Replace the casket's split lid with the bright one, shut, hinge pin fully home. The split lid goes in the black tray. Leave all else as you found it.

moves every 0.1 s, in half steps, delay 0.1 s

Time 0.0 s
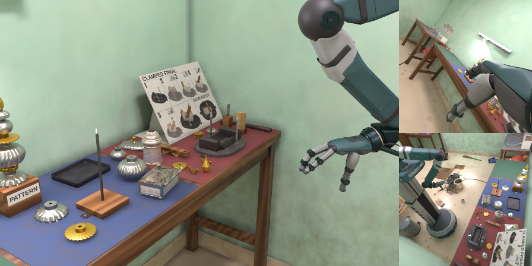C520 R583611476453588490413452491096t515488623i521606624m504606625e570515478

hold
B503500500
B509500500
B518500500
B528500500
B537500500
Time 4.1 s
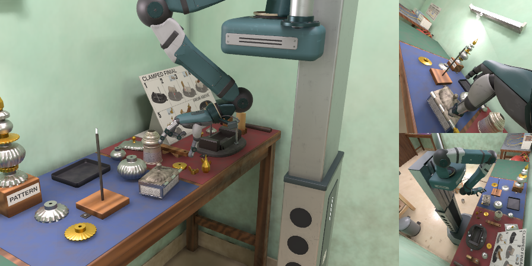C520 R487613529460591491409460496054t515499624i515593625m506543574e473512532

R501518530496518461500t500513500i500487500
R501524536492524451500t500513500i500488500
R500528540490528446500t500512500i500488500
R499528542490528446500t500510500i500495500
R500530540491528449500t500507500i500495500
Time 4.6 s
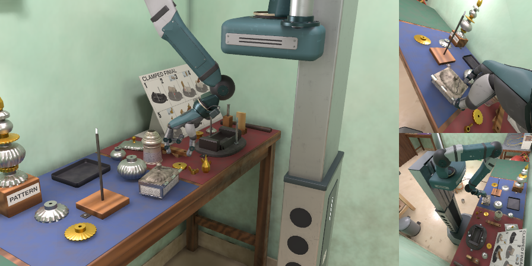C520 R488621538501599488402503519026t515518624i515575625m506543574e471493544

R501530536491524455500t500502500i500497500
R501526530494520465500t500499500i500499500
R501522523495514475500t501508498i501490498m500500499
R500516515497508484500t500501500i500499500m500501500
R500512508498504493500t501510498i501490498m500500499
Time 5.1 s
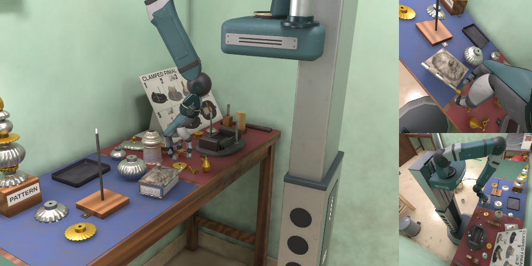C520 R490627544527594480412532534017t516524624i516568625m506543574e471486552

Rt499498501i499503501m500500501
R501502504500500500500
R499500502
hold
Rt500499500i500501500
hold
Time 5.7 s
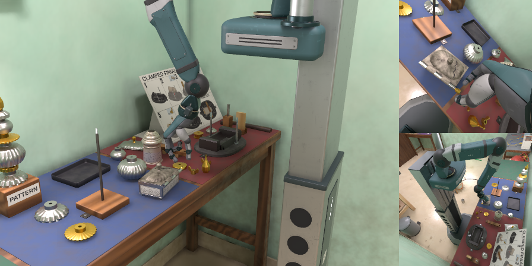C520 R490628545527594479412533535020t515522625i515571625m506543575e472487553

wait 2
R501508503t500506500i500495500
R501518503500502500500
R501528503i500494500
R501534503t500505500i500494500
R500528500t500505500i500494500
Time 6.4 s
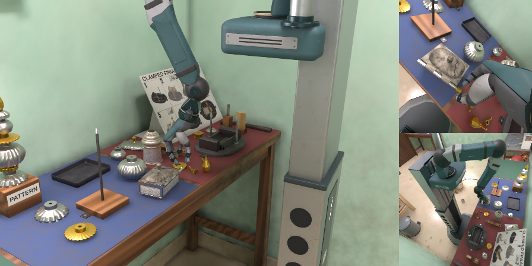C520 R490633545527594479413533535012t515528625i515566626m506543575e471493554

R500518500i500494500
Rt500505500i501494500
R499502502t500505500i501494500
Rt500505500i501494500
Rt500503499i500497499
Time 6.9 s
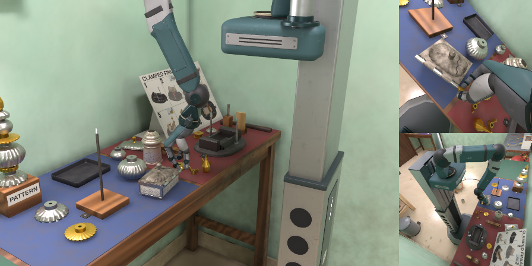C520 R490636545527594479413533535002t515533625i516558626m506543575e471495554

Rt500508497i501493497m500500498
Rt501513495i502488495m500500497
Rt501514495i502487495m500500497
Rm500500497
Ri502487495m500500497
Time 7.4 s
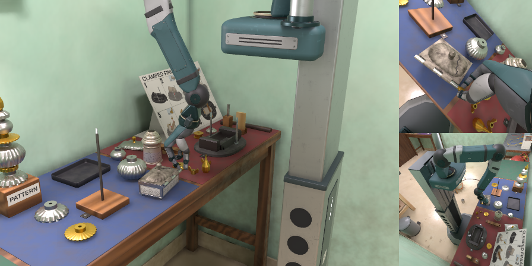C520 R490636545527594479413533535001t515535624i516557625m506543572e471495554

R503500505m500500497
R505500512503500499500m500500497
R512500529504498499500
R518500543507498498500m500500497
R522500551507498498500
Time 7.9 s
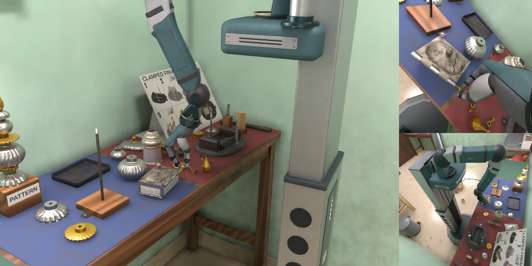C520 R491636548528594481412533535001t515534624i516556625m506544568e472495558

R524500558509498497500m500500497
R526500558509496497500
R524500556508496496500m500501497
R521502546508498496500
R514502536
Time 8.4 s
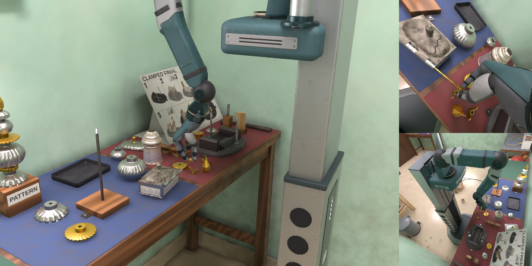C520 R498637564531594489412533536001t515535624i516557625m507544564e479496578

R508504521
R505506510
R503504505
R501502503500498500500
hold
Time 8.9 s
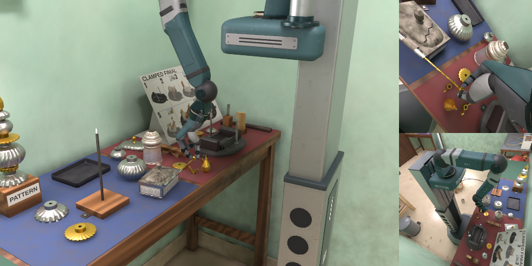C520 R499638568532594491413533536001t515535624i516556625m507545563e480496581

R500500500500500500500
hold
Rt501510497i501490497
R501500503t500503499i500497499
R501502503t500499500i500501500
Rt500497500i500503500
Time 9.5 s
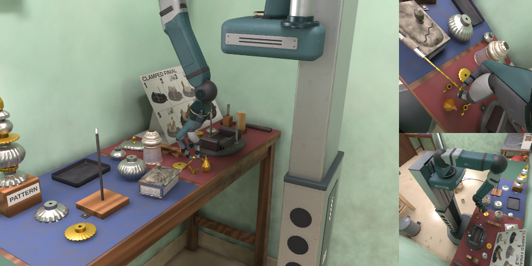C520 R499638568532594491413533536002t515534624i516557626m507545563e481497581

R500500500t500495500i499505500
R500492500t500487500i499515499m500499505
R500482500t500490500i499513500m500499504
R493470496501496503500i500508500m500499508
R483458488501494504500m500500506
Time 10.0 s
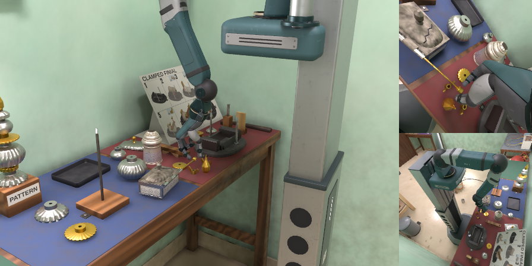C520 R499635568532595491412532536020t515522624i515571625m507544567e480493581

R469450480502490507500m500500506
R453448470503484509500m500500502
R438456457504480514500m500500502
R432468443503478518500
R435478427502476520500
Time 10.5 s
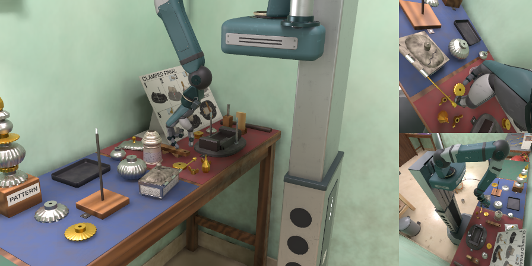C520 R487623561523597498405523523021t515521624i515572625m507543573e475481565

R442484417500474521500
R459490412500474521500
R471496413498476520500
R482500425497480516500
R489502442496484511500
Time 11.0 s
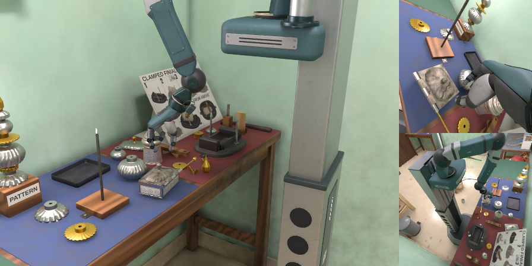C520 R474620539505600501400505500021t515521624i515572625m507543574e471482541

R494504465498492508500
R497506482499496504500
R500504492
hold
R501500498
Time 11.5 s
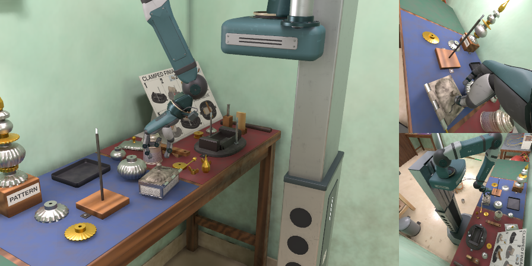C520 R472620532500600500400500494021t515521624i515572625m507543574e471485536

hold
hold
R500508500500500500500t500505500i500495500
R500518500
R499530497i500495500
R499536497t500504500i500495500
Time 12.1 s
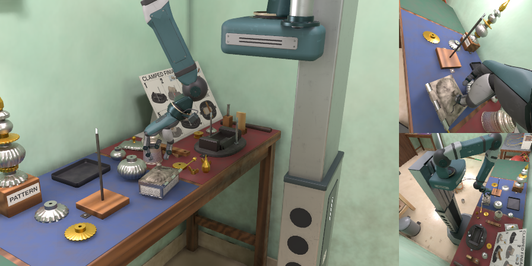C520 R472623532500600500400500494015t515525624i515568626m507543574e471489536

R500530500t500504500i500495500
R500518500i500494500
R500508500t500504500i500494500
Rt500504500i500494500
Rt500501500i501494500
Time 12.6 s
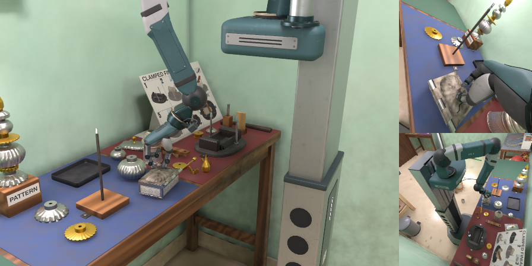C520 R472629532500600500400500494007t515530624i516560626m507543574e471493536

Ri500496500
Rt501505499i501494498
Rt501511497i502490496m500500497
Rt501515496i502487495
Ri502488495m500500497
Rt501514496i502487495m500500497
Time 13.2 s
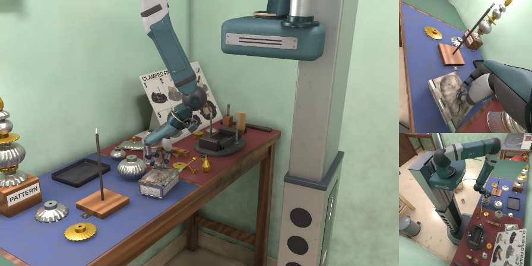C520 R472629532500600500400500494004t515531624i516557626m507544571e471493536

R500496500m500500497
R500494500m500500497
R500490500
R500486500m500500497
R500482500
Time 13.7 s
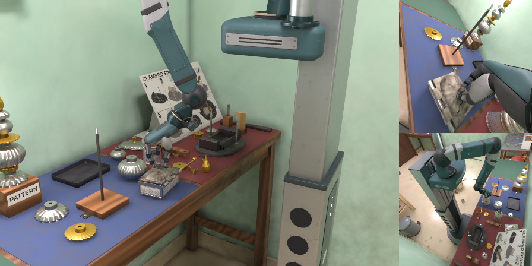C520 R472628532500600500400500494004t515531624i516557625m507544568e471492536

R498478499
R489470503m500500497
R475460505
R456454507500502500500
R436454511500504500500m500501499
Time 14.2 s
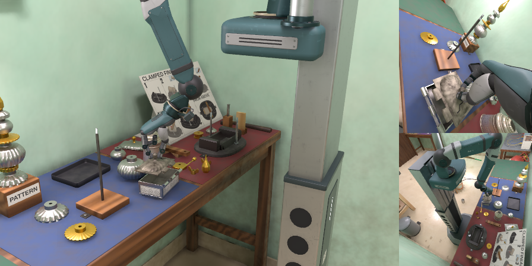C520 R466618533500600500400500494004t515531624i516557625m507544563e472480537

R416462515
R402474518502502501500
R396484518502502501500
R391490520502504501500
R395498528502504501500
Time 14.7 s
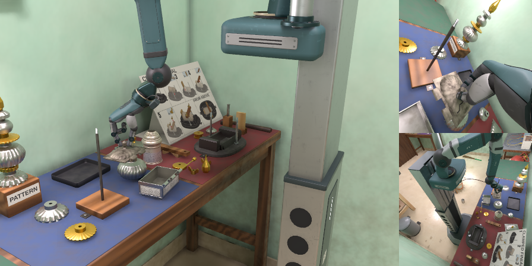C520 R440612537500600501400500497004t515531624i516557625m507545563e473471541

R399506533502506501500
R409516543502508501500
R419528550502508501500
R433542552502508501500
R448550553502508501500
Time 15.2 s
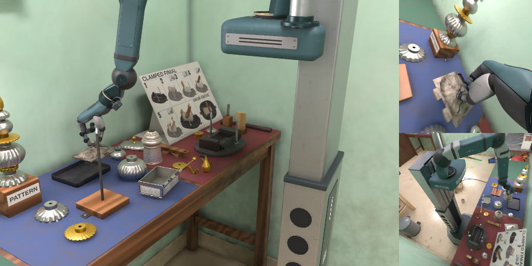C520 R416619548501600503400501504004t515531624i516557625m507545563e471482548

R463548545501508503500
R475542532
R488530519
R494518511500502500500
R498508506
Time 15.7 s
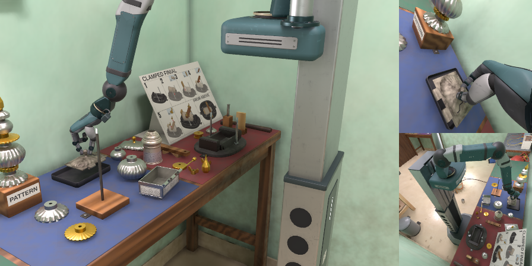C520 R409629556501600503400501508004t515531624i516557625m507545563e471494552

hold
R500500500
hold
hold
R500498500t502514496
hold
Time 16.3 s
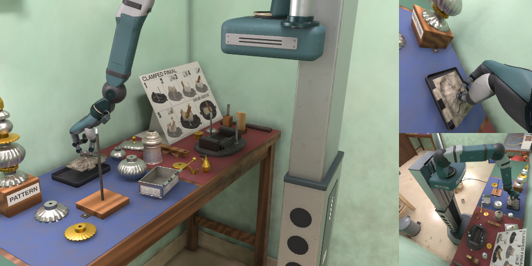C520 R409629556501600503400501508004t515531624i516557625m507545563e471495552

hold
R493504502
R484510505
R474522509
R467530511499502497500
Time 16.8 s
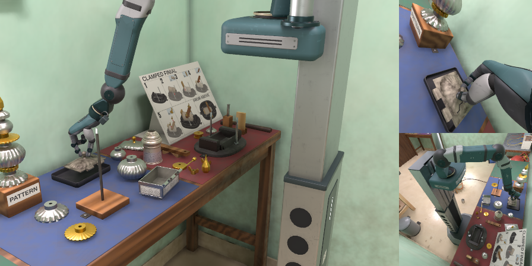C520 R406631557501600503400501508004t515531624i516557625m507545563e471499552

R476536509
R488536505
R497528503
R501516503
hold
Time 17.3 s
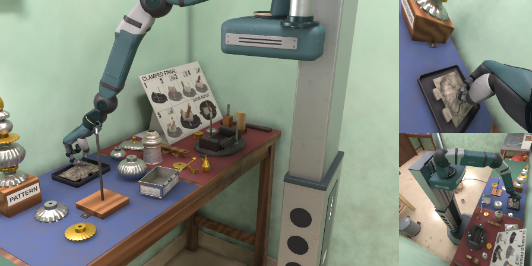C520 R402640558502600503400502509004t515531624i516557625m507545563e473510552

hold
Rt502511497i502491497
Rt501504499i501497499
R500498500t500499500i500501500
R500496500t500497500i499503500
R500490500t500495500i499504500
R499482502t500488499i499515499m500498503
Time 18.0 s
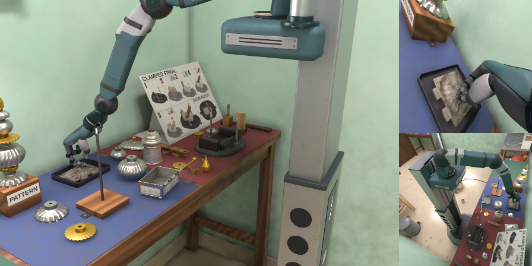C520 R402640558502600503400502509008t515529624i516559626m507545563e473509552

R505472506500502500500t500492500i500512500m500499507
R508460513t500496500i500509500m500499505
R515450526500506500500i500502500m499500506
R523446541500510500500m499500505
R535452557500512500500t500501500m500500505
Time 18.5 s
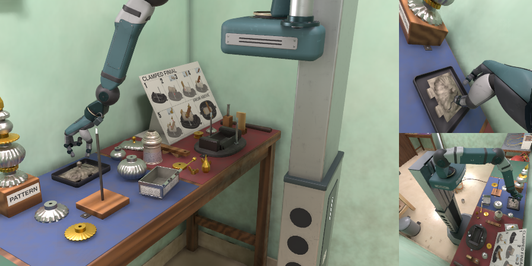C520 R404629563502600502401501513021t515521624i515572625m506543570e472496556

R543462570498516499500m500500502
R548472580498520499500m500500501
R552482588500520500500
R555492591500520500500
R556498595500522500500
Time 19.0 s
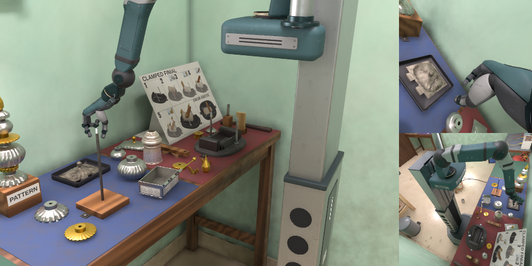C520 R417621583501600501404501529021t515522624i515572625m506543574e476485569

R556500595500524500500
R556500595499524502500
R555502591500522500500
R552502588500522500500
R546502575500518500500
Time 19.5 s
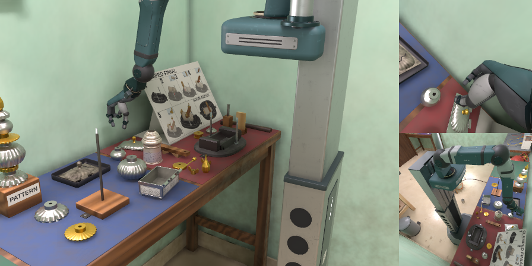C520 R431621608500600500413500549021t515522624i515572625m506543574e483485585

R536502559500514500500
R525500541500510500500
R517500526500506500500
R510500514
hold
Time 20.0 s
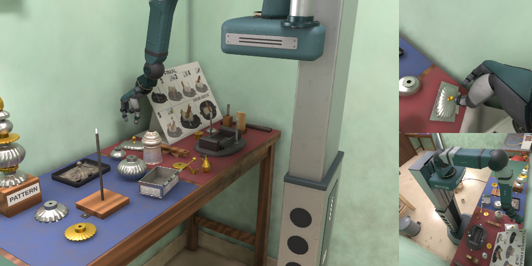C520 R438621620500600500418500558021t515522624i515572625m506543574e486485590

hold
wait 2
R500504500
R500518500e500518500
R500534500e500534500
R500542500e500542500
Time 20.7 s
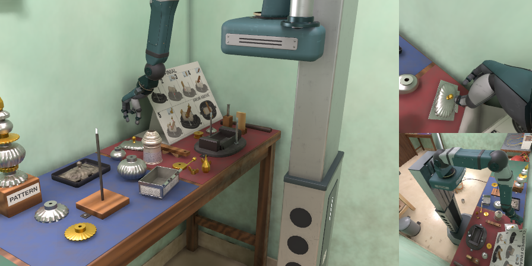C520 R439624620500600500418500558021t515522624i515572625m506543574e486489591

R499542502e500542500
R500532500e500534500
R500516500e500518500
hold
hold
